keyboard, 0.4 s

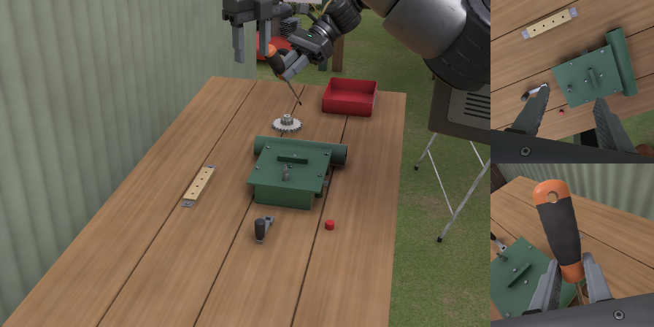R 84 523 1361, -70 54 -46, -55 0 83, 26. L 9 408 1177, 0 100 0, 77 0 64, 54. Base. Camera 721, -1 49 87, 100 1 0

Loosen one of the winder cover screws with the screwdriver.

R> a30 r11 s78 k14 j21 x26 L> d30 r10 w65 e6
